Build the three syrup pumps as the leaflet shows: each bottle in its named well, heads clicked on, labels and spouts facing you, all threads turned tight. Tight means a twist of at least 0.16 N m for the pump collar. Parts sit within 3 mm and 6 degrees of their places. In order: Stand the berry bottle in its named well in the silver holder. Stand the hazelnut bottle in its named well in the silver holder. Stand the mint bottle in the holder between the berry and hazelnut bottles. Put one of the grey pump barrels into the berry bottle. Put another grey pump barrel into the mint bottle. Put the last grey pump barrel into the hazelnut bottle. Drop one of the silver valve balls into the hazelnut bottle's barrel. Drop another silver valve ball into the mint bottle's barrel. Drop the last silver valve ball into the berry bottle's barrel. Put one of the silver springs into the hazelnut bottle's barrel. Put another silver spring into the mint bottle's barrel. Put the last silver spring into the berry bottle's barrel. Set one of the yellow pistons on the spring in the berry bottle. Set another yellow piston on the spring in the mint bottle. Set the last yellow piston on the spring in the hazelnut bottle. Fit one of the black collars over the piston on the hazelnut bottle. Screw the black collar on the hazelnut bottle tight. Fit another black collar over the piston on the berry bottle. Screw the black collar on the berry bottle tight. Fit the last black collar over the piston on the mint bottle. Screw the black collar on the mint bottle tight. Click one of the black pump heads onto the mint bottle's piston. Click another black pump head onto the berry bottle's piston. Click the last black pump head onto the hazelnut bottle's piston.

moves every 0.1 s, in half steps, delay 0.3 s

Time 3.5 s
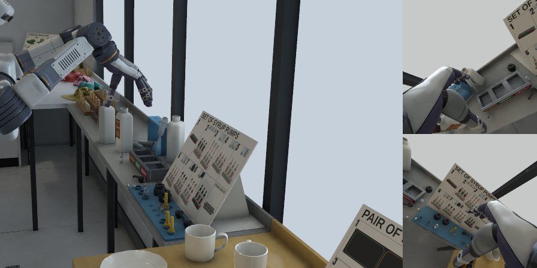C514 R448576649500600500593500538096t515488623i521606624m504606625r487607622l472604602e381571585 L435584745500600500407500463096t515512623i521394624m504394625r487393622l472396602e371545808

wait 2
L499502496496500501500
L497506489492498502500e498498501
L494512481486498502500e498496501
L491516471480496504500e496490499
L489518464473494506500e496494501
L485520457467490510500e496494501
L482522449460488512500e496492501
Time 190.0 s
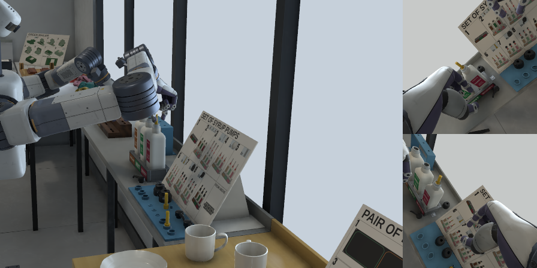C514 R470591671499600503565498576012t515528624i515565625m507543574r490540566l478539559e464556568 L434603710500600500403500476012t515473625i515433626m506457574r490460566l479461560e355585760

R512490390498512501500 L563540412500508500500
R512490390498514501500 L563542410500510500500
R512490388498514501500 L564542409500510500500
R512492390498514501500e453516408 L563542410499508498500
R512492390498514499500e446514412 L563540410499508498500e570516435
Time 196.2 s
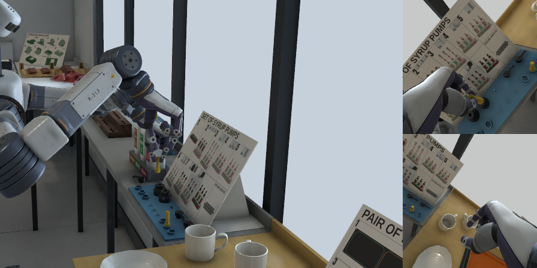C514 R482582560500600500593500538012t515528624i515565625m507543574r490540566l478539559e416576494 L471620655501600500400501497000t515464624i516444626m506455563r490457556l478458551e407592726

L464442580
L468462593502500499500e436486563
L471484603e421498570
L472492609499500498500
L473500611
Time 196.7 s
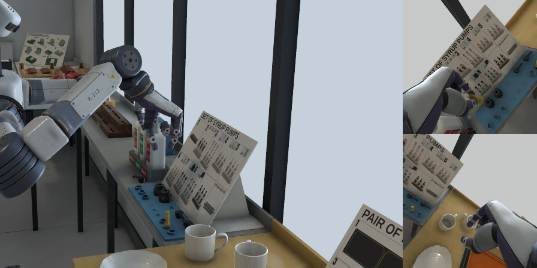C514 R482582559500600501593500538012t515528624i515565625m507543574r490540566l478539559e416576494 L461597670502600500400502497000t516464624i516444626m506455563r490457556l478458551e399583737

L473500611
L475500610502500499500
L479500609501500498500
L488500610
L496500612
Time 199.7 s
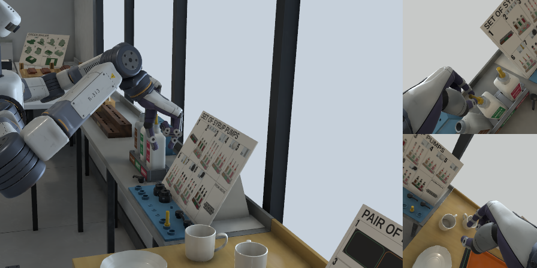C514 R482582560500600500593500538012t515528624i515565625m507543574r490540566l478539559e416576494 L455599744501600496400501497000t516464624i516444626m506455563r490457556l478458551e358587759

L500518500
hold
Lt501489497i502512495
hold
hold
Lt501494498i501506498
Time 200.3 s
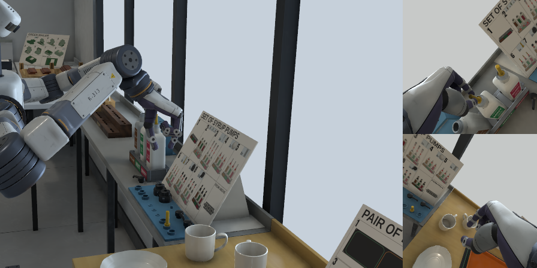C514 R482582560500600500593500538012t515528624i515565625m507543574r490540566l478539559e416576494 L455601744501600496400501497000t516464624i516444626m506455563r490457556l478458551e357588759

Lt500499500i500500501
Lt501502499i500497500
Lt500504500i499496500
Lt500508500i499491499m500500502r500501502l500501501
Lm500501505r500503504l501502505
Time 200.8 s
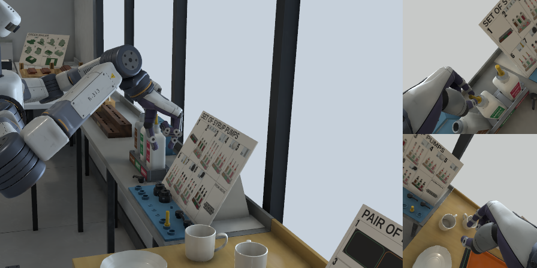C514 R482582560500600500593500538012t515528624i515565625m507543574r490540566l478539559e416576494 L455601744501600496400501497000t515465624i516444626m506455563r490457556l478458551e357588759

Lt500503500m500501504r500501505l500501503
Lm500501507r500501503l501502505
Lt500499500r500500502l500500503
Li500501500m500500505r500500502
Li500501500r500500502l500500502
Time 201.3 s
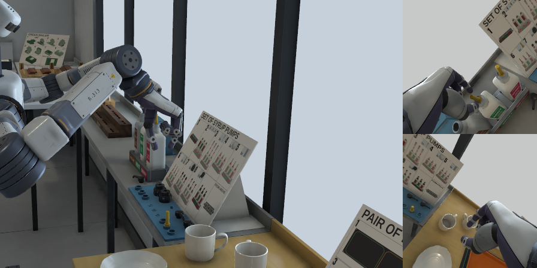C514 R482582560500600500593500538012t515528624i515565625m507543574r490540566l478539559e416576494 L455601744501600496400501497012t515473624i515435625m506456567r490459560l478459554e357588759

Lr500500502
Lr500500502
L500498500r500500502l501500501
L499484498r500500502
L496470493t500501500i500499500l501501501
L482468468500504500500r500501501
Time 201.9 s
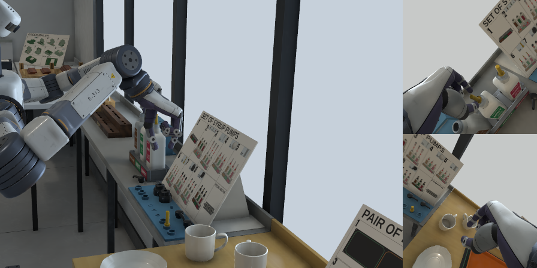C514 R482582560500600500593500538012t515528624i515565625m507543574r490540566l478539559e416576494 L455601744501600496400501497011t515472624i515434625m507457574r490459564l478460559e357588759

L462480438500506500500
L451490415500508500500
L449498402500508500500
L460500397501510502500
L475502391501510502500e525492494
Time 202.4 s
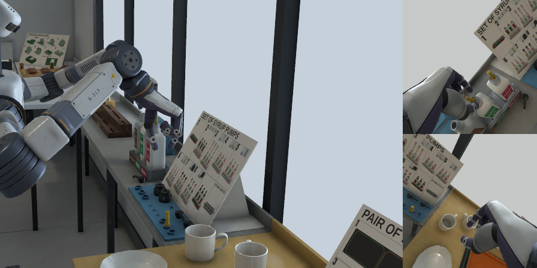C514 R482582560500600500593500538012t515528624i515565625m507543574r490540566l478539559e416576494 L451596736502600496400502499012t515473624i515434625m507457574r490460566l479461560e356586760

L495500389501510502500
L509500386501510502500
L520500387500510500500
L523500389500510500500
L523500389500510500500
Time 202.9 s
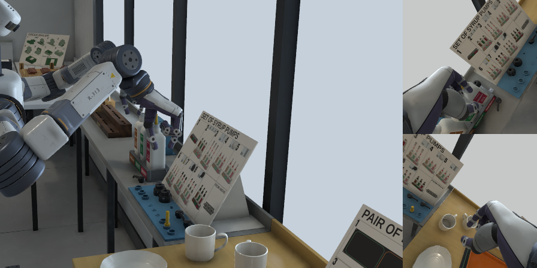C514 R482582560500600500593500538012t515528624i515565625m507543574r490540566l478539559e416576494 L444596713501600497400501506012t515473624i515434625m507457574r490460566l479461560e359585759

L523500391500510500500
L523500389502510499500
L523500389502508499500e589484442
L525504388501508502500e584486439
L526510392500508500500e576486435
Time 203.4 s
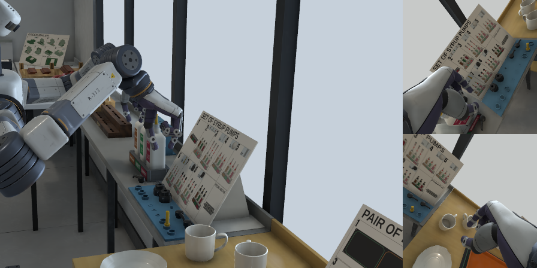C514 R482582560500600500593500538012t515528624i515565625m507543574r490540566l478539559e416576494 L450596683500600498401501516012t515473624i515434625m507457574r490460566l479461560e381585751

L531520395500508500500e571500432
L534530400500508500500e565508430
L540544406500506500500e558516428
L546552411499506498500e548520431
L546562417499504498500e541522435
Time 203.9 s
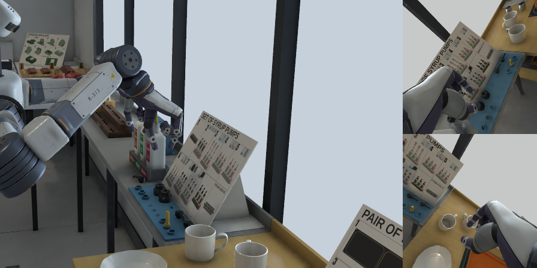C514 R482582560500600500593500538012t515528624i515565625m507543574r490540566l478539559e416576494 L456599656500600499403500522012t515473624i515434625m507457574r490460566l479461560e401582735

L547564421500504500500e538528432
L548564423500504500500e533530431
L549566420499504498500e530530428
L549568420499504498500e527526429
L547566421499504498500e525512430
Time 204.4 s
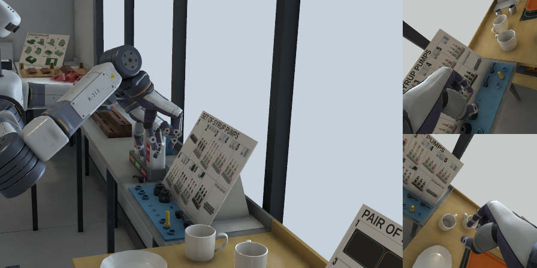C514 R482582560500600500593500538012t515528624i515565625m507543574r490540566l478539559e416576494 L467612635499600500404499527012t515473624i515434625m507457574r490460566l479461560e413587718

L545560428e524486434
L540552438499502498500e521472444
L530538455499502498500e514482456
L520526471e508496470
L510514486
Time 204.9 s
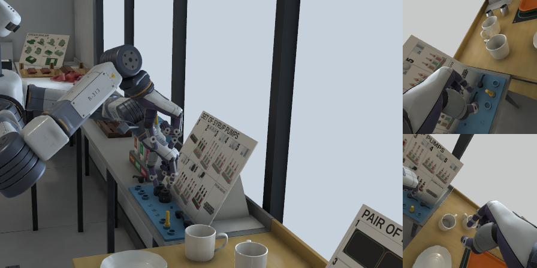C514 R482582560500600500593500538012t515528624i515565625m507543574r490540566l478539559e416576494 L479628616499600500404499529012t515473624i515434625m507457574r490460566l479461560e420590700

hold
hold
hold
hold
L500512500
